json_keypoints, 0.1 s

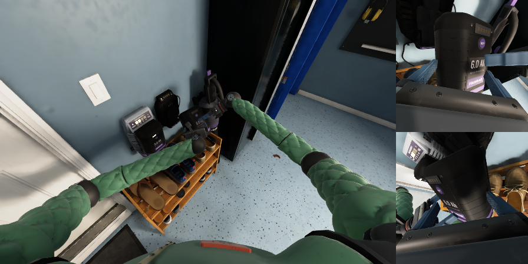R 829 -98 414, -4 80 -59, 75 -37 -55, 110. L 774 -42 396, 92 -1 -40, 8 -97 22, 110. Camera 145 -9 1085, 65 -5 -76, -8 -100 0
{"right": {"points": [833.9, -194.2, 484.9, 780.2, -73.8, 449.6, 877.2, -121.8, 377.6]}, "left": {"points": [663.8, -40.4, 443.5, 779.2, -105.0, 409.9, 768.7, 21.5, 381.8]}}

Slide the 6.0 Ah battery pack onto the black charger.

{"right": {"points": [830.7, -178.8, 487.9, 771.5, -58.5, 462.7, 872.5, -94.4, 389.1]}, "left": {"points": [670.2, -40.3, 448.3, 783.1, -112.2, 421.4, 783.3, 15.2, 395.6]}}
